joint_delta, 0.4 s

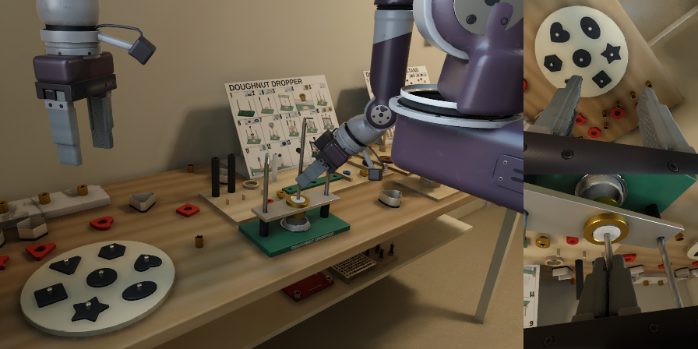R joints -31 42 49 91 0 -42 0, 436 34 135, 56 33 -76, -51 86 0, 7. L joints 40 37 12 88 0 42 0, 406 480 296, 0 1 -100, -64 77 0, 61. Torso joints 872. Base. Camera -150 608 480, 73 -57 -38, -60 -80 3

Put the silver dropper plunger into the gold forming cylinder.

R501518502486499495501499 B500500500
